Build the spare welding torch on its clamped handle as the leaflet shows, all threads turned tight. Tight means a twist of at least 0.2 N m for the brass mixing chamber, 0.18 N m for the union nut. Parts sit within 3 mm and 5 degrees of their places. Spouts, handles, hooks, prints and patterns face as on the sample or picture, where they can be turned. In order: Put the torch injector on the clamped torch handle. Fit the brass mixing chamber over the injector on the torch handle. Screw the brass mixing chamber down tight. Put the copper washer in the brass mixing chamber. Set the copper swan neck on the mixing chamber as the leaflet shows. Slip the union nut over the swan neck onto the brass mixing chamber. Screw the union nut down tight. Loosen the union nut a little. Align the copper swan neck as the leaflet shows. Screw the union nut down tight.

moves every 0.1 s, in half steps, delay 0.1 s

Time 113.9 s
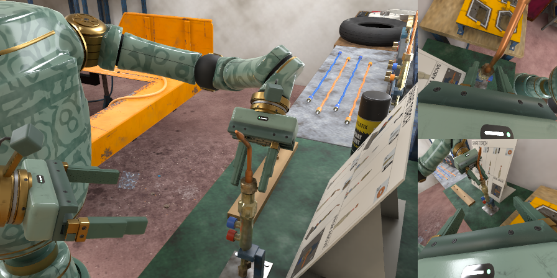C529 R474580356582537544547500412110e370560289 L515594382479572434405500531037e502578483

L504498499500404500500
L504498501500406500500e504500479
L505498503500406500500e502520438
L505500503500406500500e501516412
L503498504500412498496
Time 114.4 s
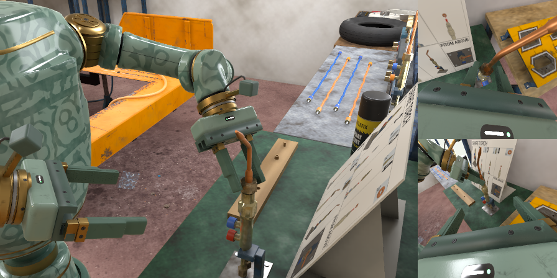C529 R474580356582537544547500412110e370560289 L516594382545571446423500436037e501579478

L502496502500444498500
L502498502502480500496
L501498504502496500500
L498498500500500500496
hold
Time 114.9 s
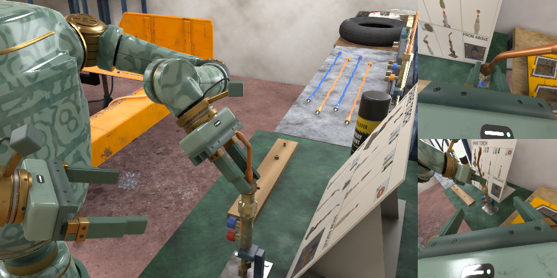C529 R474580356582537544547500412110e370560289 L517593383561570464449500414026e502578470

L498500498500500500496
hold
L498500498500504502500
L497500496500518502500
L497500496500530500500
L497500496500522500500
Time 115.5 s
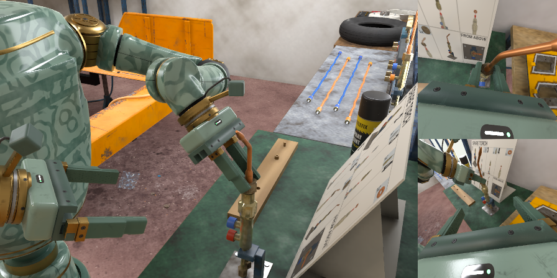C529 R474580356582537544547500412110e370560289 L517593383558570459442500418026e502578472

hold
hold
hold
L497502495500542502500
L495502495500582502500e495504576
